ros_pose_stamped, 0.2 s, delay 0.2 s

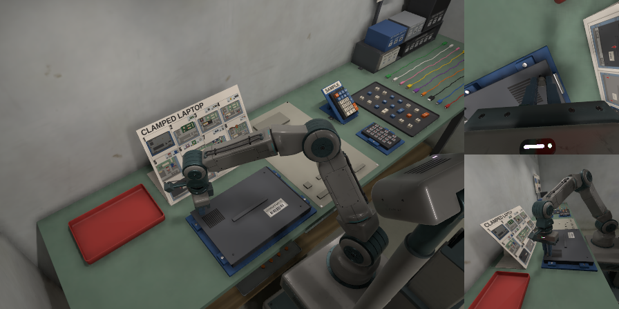R 448 355 62, 0 1 -100, 96 -29 0, 15. Base. Camera -131 597 986, 58 -37 -73, -56 -83 -2
pose: {position: {x: 0.4482, y: 0.3550, z: 0.0617}, orientation: {x: -0.804, y: -0.595, z: -0.004, w: 0.003}}
gripper: {position: 0.0146}
base: {forward: 0.0000, left: 0.0000, turn_left: 0.000}

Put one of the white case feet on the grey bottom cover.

pose: {position: {x: 0.4500, y: 0.3309, z: 0.0708}, orientation: {x: -0.804, y: -0.595, z: -0.002, w: 0.002}}
gripper: {position: 0.0000}
base: {forward: 0.0001, left: 0.0000, turn_left: 0.000}
